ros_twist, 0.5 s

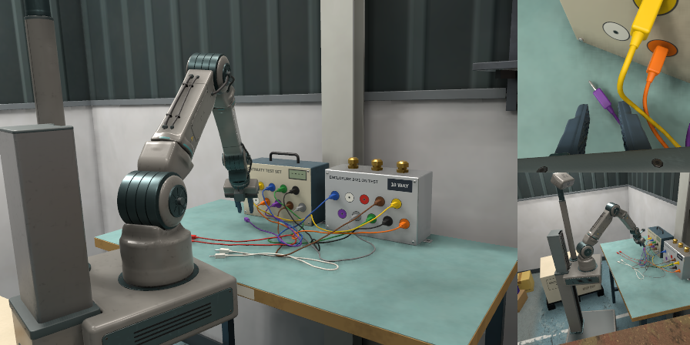R 579 367 52, 38 32 -87, 63 -78 0, 31. Base. Camera -335 -818 450, 63 76 -18, 77 -64 -4

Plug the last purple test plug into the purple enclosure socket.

twist: {linear: {x: 0.025, y: 0.023, z: -0.070}, angular: {x: 0.00, y: 0.00, z: 0.02}}
gripper: {position: 0.031}
cmd_vel: {linear: {x: 0.000, y: 0.000}, angular: {z: 0.000}}
